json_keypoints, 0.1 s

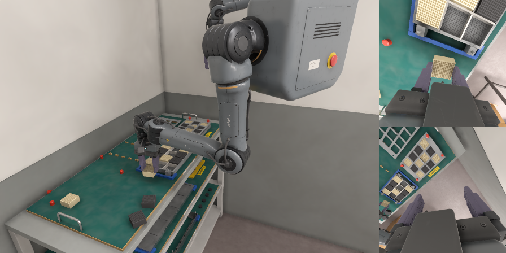R 560 -173 399, 0 0 -100, 0 -100 0, 94. L 357 358 76, 0 0 -100, -77 -64 0, 46. Base. Camera -454 726 656, 74 -53 -41, -59 -81 -3
{"right": {"points": [559.6, -173.1, 519.1, 559.5, -116.1, 399.1, 559.6, -230.1, 399.1]}, "left": {"points": [356.9, 357.6, 195.5, 331.7, 336.9, 75.4, 382.8, 379.2, 75.7]}, "base": [0.0, 0.0, 0.000]}

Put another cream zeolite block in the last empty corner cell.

{"right": {"points": [559.9, -173.0, 519.1, 559.8, -116.0, 399.1, 559.9, -230.0, 399.0]}, "left": {"points": [360.4, 328.6, 211.5, 336.6, 311.1, 91.4, 385.1, 347.1, 91.7]}}
